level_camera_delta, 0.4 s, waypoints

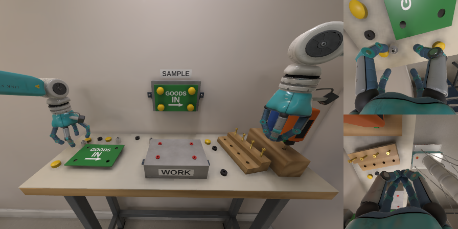R 283 187 262, 0 100 0, -72 0 -70, 0, tips 0 -7 123, 7 0 124, 0 7 123, -7 0 124. L -414 299 399, 1 100 1, 48 0 -88, 72, tips 0 43 123, 42 0 123, 0 -43 123, -42 0 123. Base. Head 0 25. Camera 348, 0 42 91, 100 0 0

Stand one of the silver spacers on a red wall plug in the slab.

R500500500500500500499t500505497i493500497m500493496r507500497 L500524501500500500501t500500500i500500500m500500500r500500500 E500500
